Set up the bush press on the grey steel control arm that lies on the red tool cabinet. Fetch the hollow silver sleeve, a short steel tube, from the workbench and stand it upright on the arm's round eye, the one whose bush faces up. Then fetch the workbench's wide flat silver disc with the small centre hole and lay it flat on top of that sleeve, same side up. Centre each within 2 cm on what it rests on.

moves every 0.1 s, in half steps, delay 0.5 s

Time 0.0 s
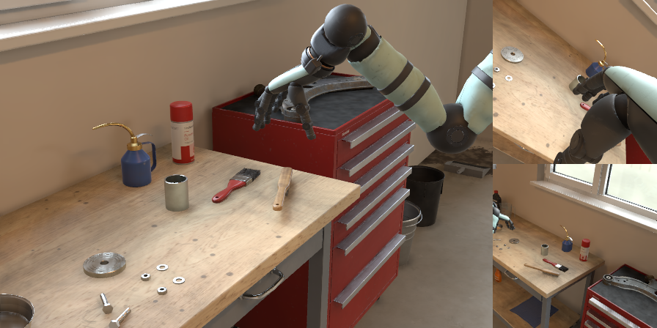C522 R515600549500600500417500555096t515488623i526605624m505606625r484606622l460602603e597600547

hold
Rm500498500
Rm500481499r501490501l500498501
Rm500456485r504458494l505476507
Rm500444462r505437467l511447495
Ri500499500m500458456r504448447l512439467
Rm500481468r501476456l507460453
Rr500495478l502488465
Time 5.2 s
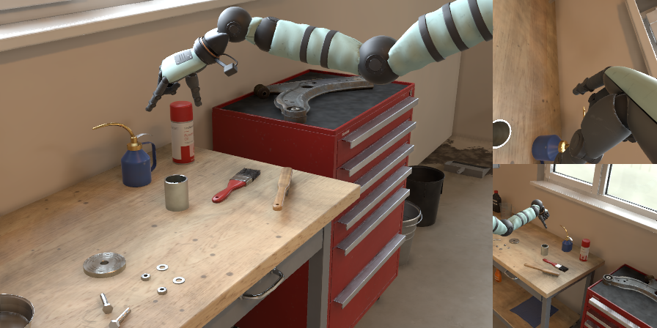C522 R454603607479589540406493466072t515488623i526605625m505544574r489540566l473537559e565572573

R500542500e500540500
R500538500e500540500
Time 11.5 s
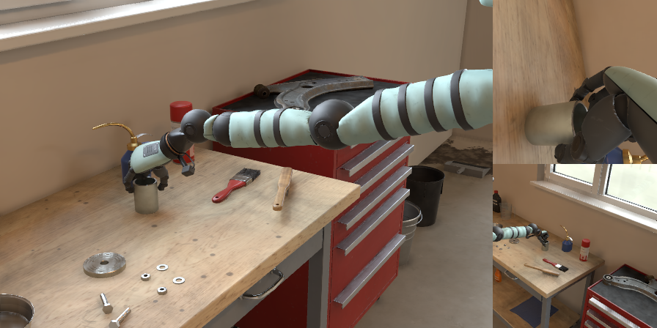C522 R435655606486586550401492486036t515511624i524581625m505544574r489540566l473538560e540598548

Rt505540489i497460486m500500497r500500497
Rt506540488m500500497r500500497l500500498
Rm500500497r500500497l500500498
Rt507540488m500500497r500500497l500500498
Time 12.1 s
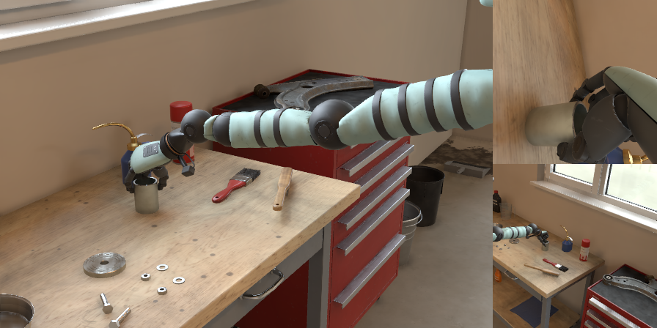C522 R435655606486586550401492486032t513514624i523578625m505544571r489540563l473538557e540598548

R496464502
R495436504500502500500t507540488m500500497l500501498
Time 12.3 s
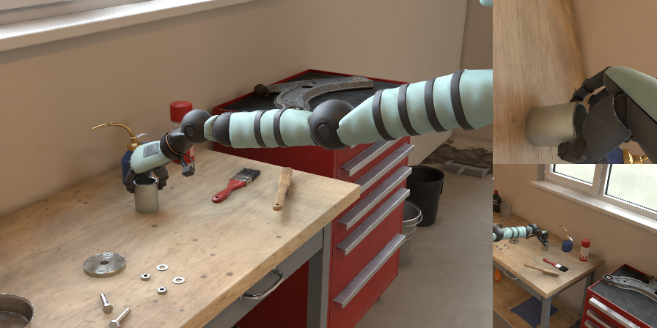C522 R435655606486586550401492486032t512514624i523578625m505544569r489540561l473538556e540598548

R498412506500504500500m500501498r500501499l500501498
R507398512500506500500
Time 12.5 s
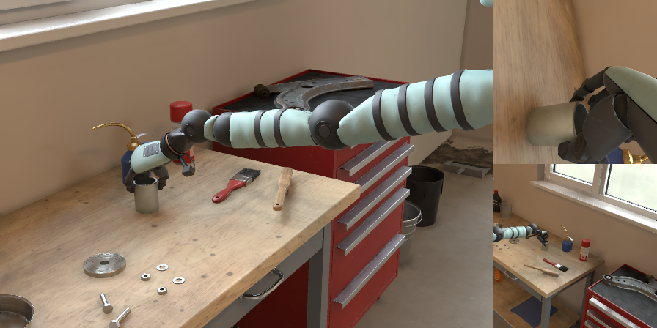C522 R435655606486586550401492486032t512514624i523578625m505544568r489540560l473538555e540598548

R514398519500506500500
R523402527500508500500t508540488r500502499l500501499
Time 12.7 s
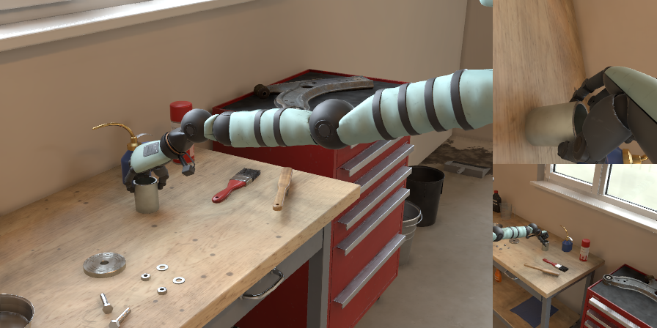C522 R435654606487586550401492486032t513514624i523578625m505544566r489540558l473538554e540597548

R529406536500510500500
R539422545500512500500
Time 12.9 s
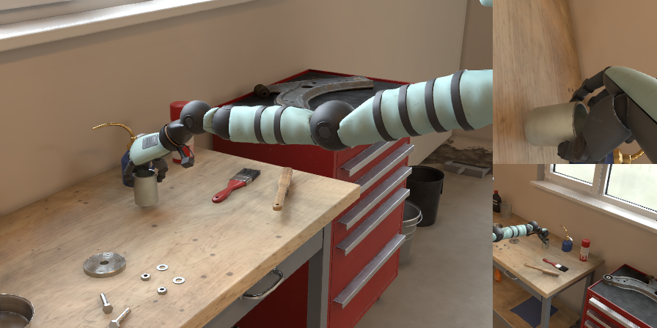C522 R435648606487586550401492487032t513514624i523578625m505544565r488541557l473539553e540598548

R547442553500512500500
R539464545501510498500
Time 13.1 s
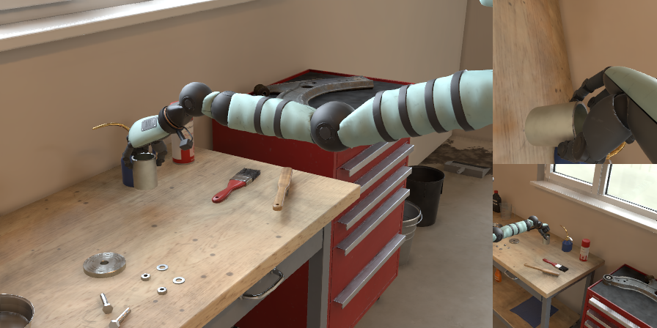C522 R436637607488586550401492489032t513514624i523578625m505545563r488541556l472539552e540599548

R527480532501506498500
R512490515500502500500
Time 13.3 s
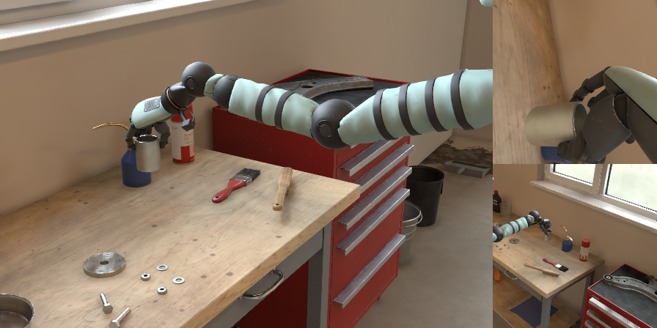C522 R438626610489586550401492492032t514514624i523578625m505545563r488542556l472539551e541598549

hold
hold
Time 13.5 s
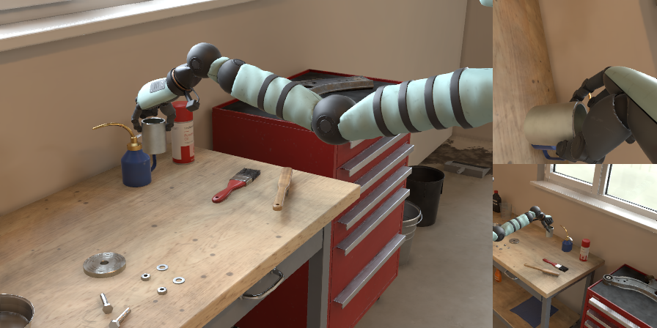C522 R442617615491586551400492496033t515514624i523578625m505545563r488543555l472540551e542596552

hold
hold
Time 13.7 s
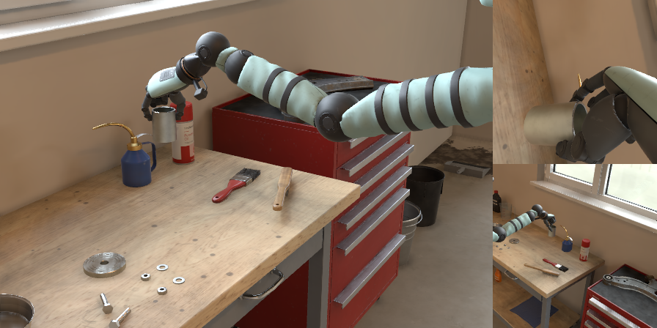C522 R448613621494586551400492500033t515514624i523578625m505545563r488543555l472540551e543596554

B500499500
B503495498
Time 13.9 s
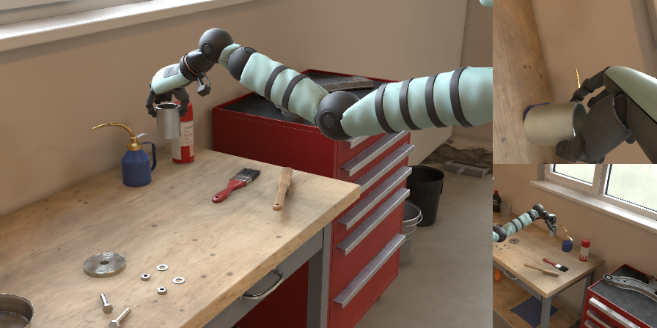C522 R449613622494586551400492501033t515514624i523578625m505545563r488543555l472540551e544595555

B506487494
B509476490
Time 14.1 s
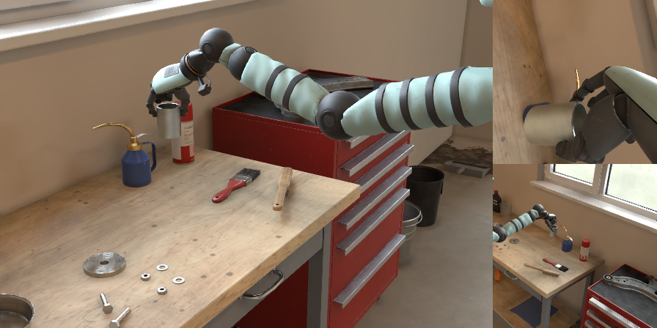C522 R449613623494586551400492501033t515514624i523578625m505545563r488543555l472540551e544595555

B511467486
B514459482
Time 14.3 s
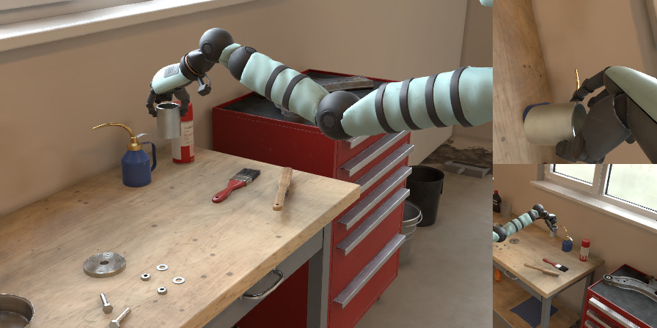C522 R449613623494586551400492501033t515514624i523578625m505545563r488543555l472540551e544595555

B517452479
B520446476
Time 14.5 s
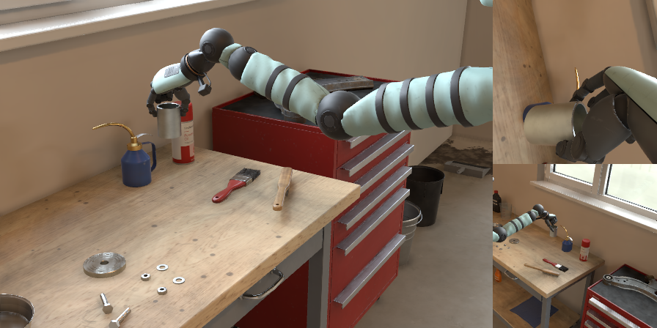C522 R450613623494586551400492501033t515514624i523578625m505545563r488543555l472540551e544595556

B522443474
B524441474
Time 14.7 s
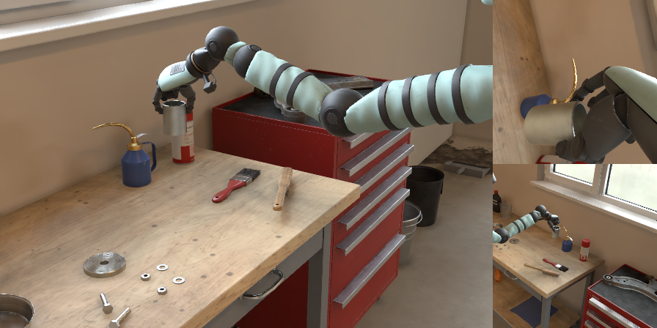C522 R454612630495586551400492503033t515514624i523578625m505545563r488543555l472540551e547595561

B526440473
B528441473
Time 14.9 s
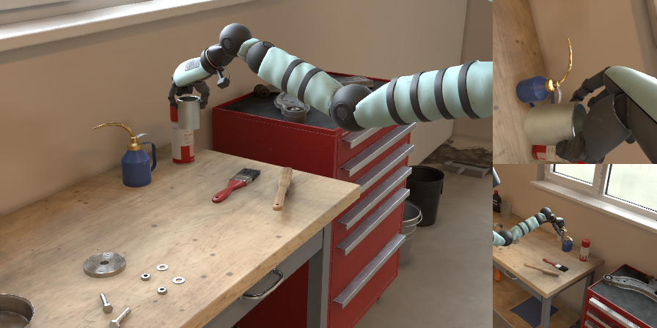C522 R463613642496586551400492506033t515514624i523578625m505545563r488543555l472540551e554595571

B528444474
B527448476
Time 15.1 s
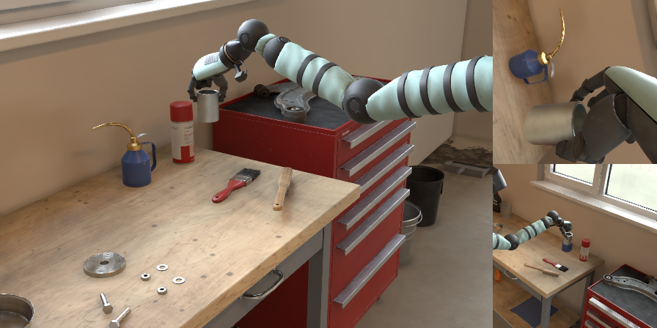C522 R474613659498586552401492509033t515514624i523578625m505545563r488543555l472540551e563595584

B524453479
B521459482
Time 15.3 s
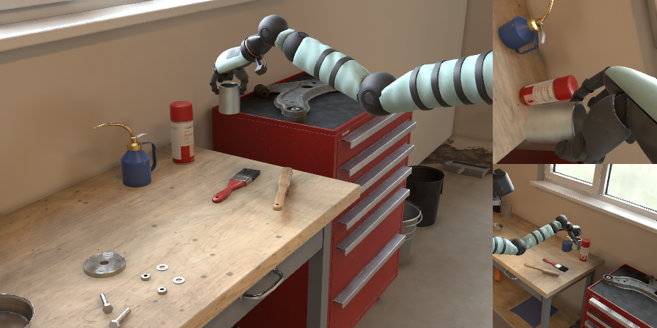C522 R485613673500586551401492512033t515514624i523578625m505545563r488543555l472540551e574595599

Rt505540488m500500499 B518467484
B514475488
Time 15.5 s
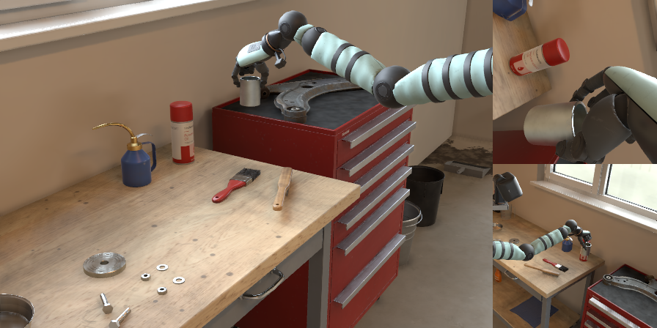C522 R499613691502586551402492516033t515514624i523578625m505545563r488543555l472540551e585595614

B509484492
B504493497
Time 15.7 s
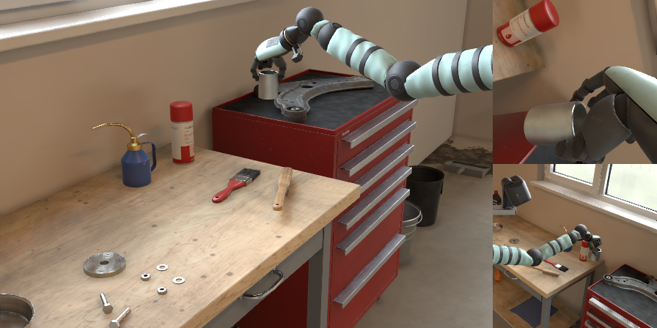C522 R515613712504586551403492521033t515514624i523578625m505545563r488543555l472540551e594595627

hold
hold
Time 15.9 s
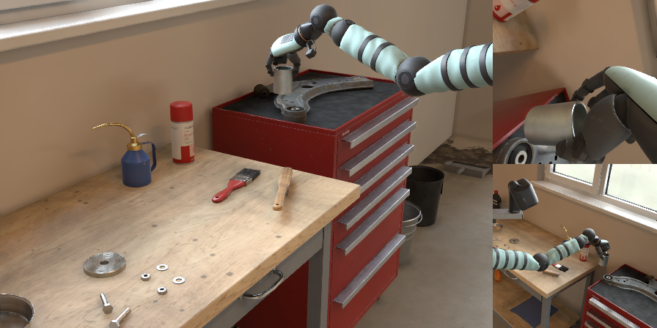C522 R526613725506586551403492524033t515514624i523578625m505545563r488543555l472540551e603595638

hold
hold
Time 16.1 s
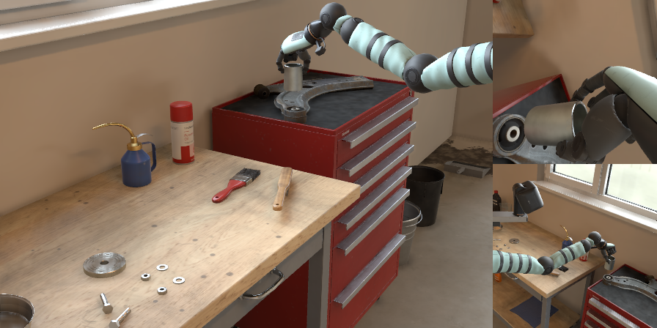C522 R533612733507586551404492526033t515514624i523578625m505545563r488543555l472540551e608595644

hold
R498514499
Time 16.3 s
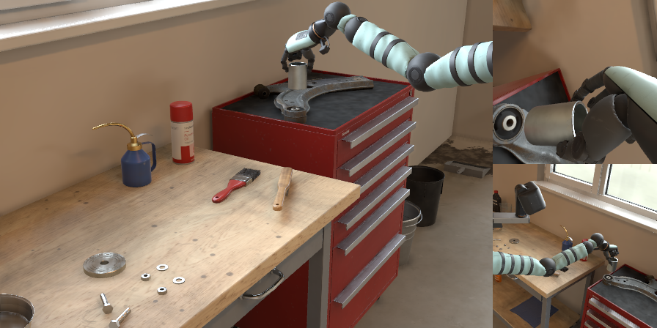C522 R536613736507586551404492527033t515514624i523578625m505545562r488543555l472540551e610595646

R496534499
R496552499500498500500
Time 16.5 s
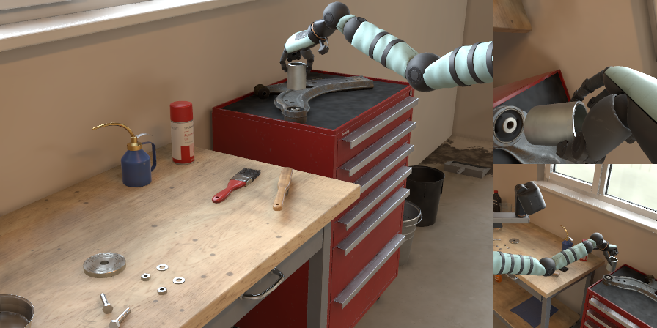C522 R535613735507586551404492526033t515514624i523578625m505545562r488543555l472540551e609595646

R496558499
R500550500500498500500
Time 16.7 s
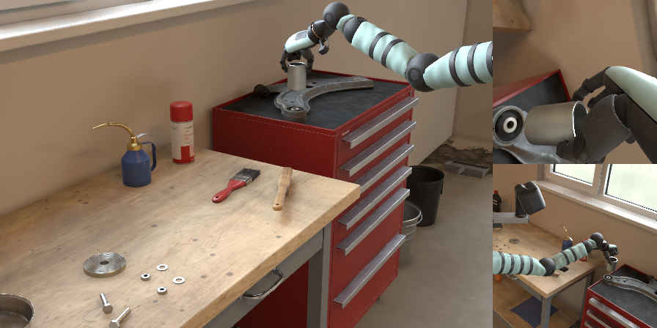C522 R535613735507586551404492526033t515514624i523578625m505545562r488543555l472540551e609595646

R498536499
R500522500
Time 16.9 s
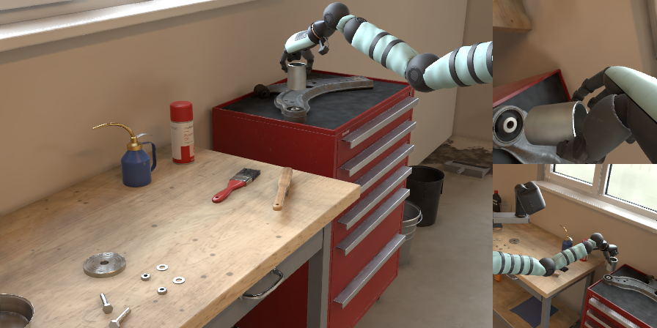C522 R535614735507586551404492527033t514514624i523578625m505545562r488543555l472540551e609596646

R498516499
hold
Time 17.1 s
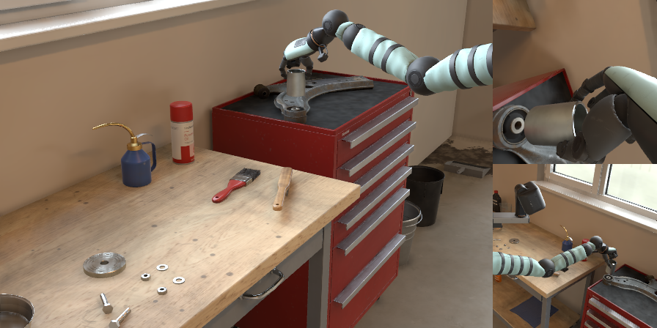C522 R534620735507586551404492526033t514514624i523578625m505545562r488543555l472540551e610598645

R500504500
hold
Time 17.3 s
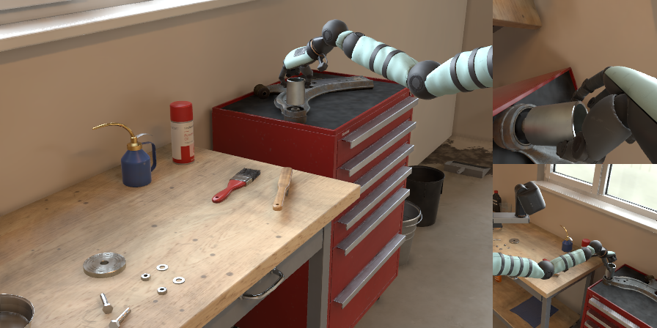C522 R534626735507586551404493525033t515514624i523578625m505545562r488543555l472540551e610600644

hold
R502502501t503521497i498479496
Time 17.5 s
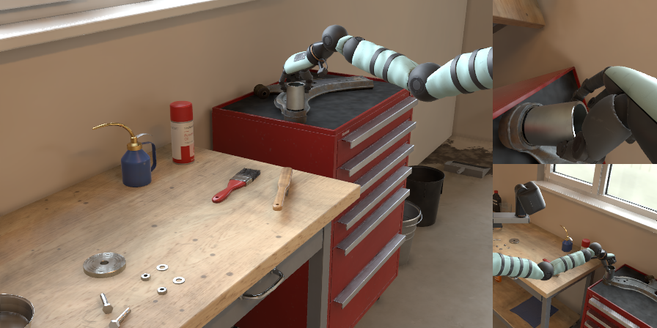C522 R534629735507586551403493525033t514514624i523578625m505545562r488543555l472540551e611602644

R502500501t501500500i500499500
R500498500t500499500i500501500
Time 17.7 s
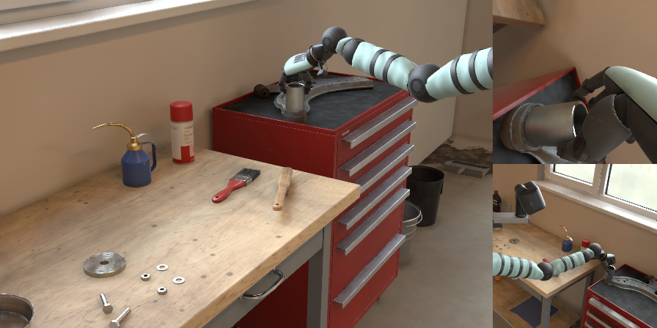C522 R534630735507586551404492525033t514514624i523578625m505545562r488543555l472540551e611602644

R500496500
R500488500t500500499i500500499
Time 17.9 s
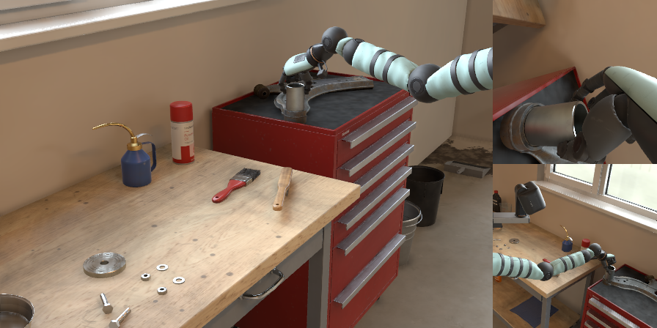C522 R534630735506586551404492525033t514514624i523579625m505545562r488543555l472540551e611602644

R499480502t500499500i500500499
R499468502t500495500i500504500m500500501
R498456499t501491500i501508501m500499505r500498504l500499504
R496442488t501491500i501511501m500498507r500497506l501497505
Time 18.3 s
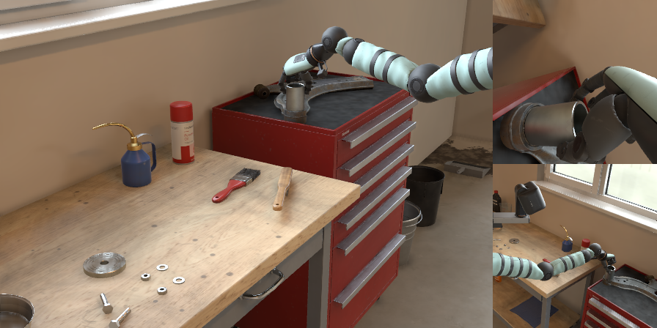C522 R534629735507586551403492525035t514513624i523580626m505545562r488543555l472540551e611602644

R492436473497502501500t501492500i501510500m500498508r500498507l501498506
R484448448494502501500t501492500i501510500m500500506r500499506l500499505
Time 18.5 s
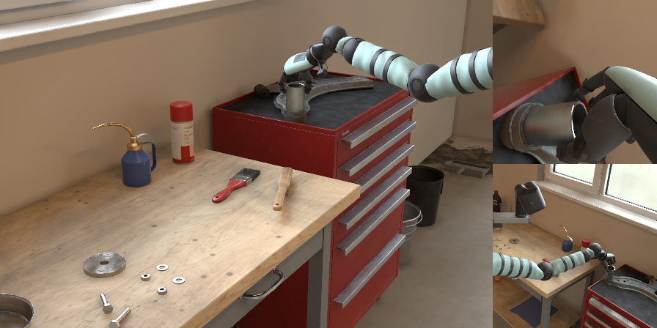C522 R534629735507586551403493525036t514512624i524581626m505545562r488543555l472540551e611601644

R478468428493500500500t500491500i501510500m500501505r500499505
R481486420491498499500t500490499i501510499l500500502
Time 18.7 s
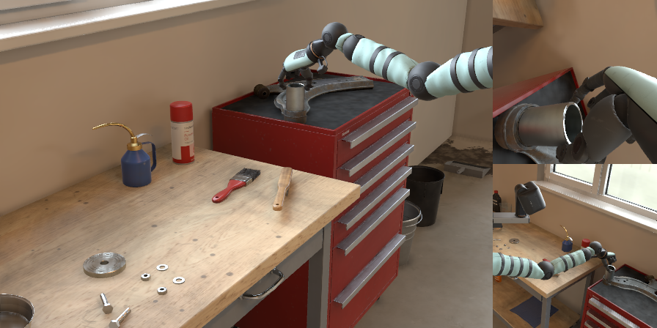C522 R534625735507586551403492525038t514510624i524582625m505545562r488543555l472540551e610600644

R485490428493498500500t500491499l500500501
R490492446494500501500
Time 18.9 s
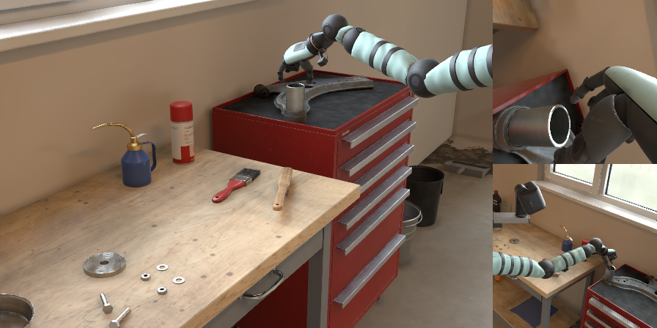C522 R534619734506586551404492525047t514504624i524589626m505543567r488541559l473539554e610599645

R494496462496500499500
R499498483
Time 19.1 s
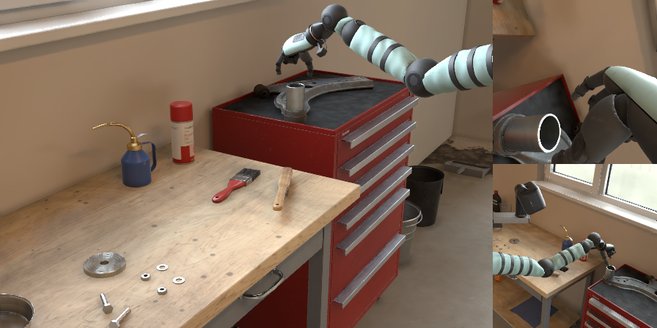C522 R532613729506587550404492526054t515499624i525595626m505543571r489541563l473538557e608599643

hold
hold
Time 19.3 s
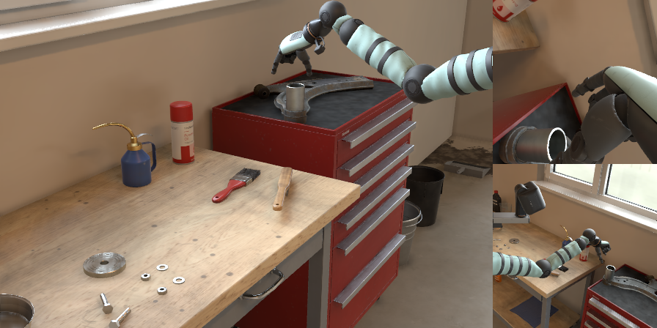C522 R530611720506588547404493525065t515493624i526602625m505544574r489540566l473538559e606602640

hold
hold
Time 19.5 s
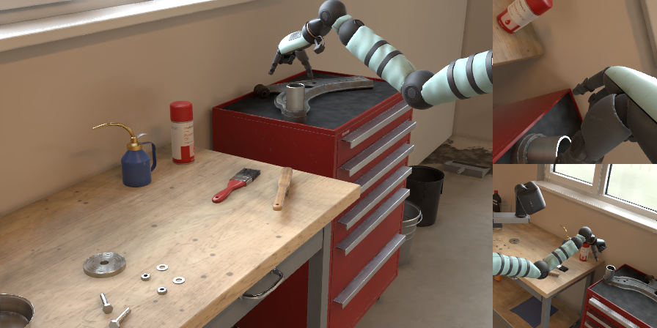C522 R529610713505589545404493525071t515488623i526605625m505544574r489540566l473538559e605605637

hold
B499503501
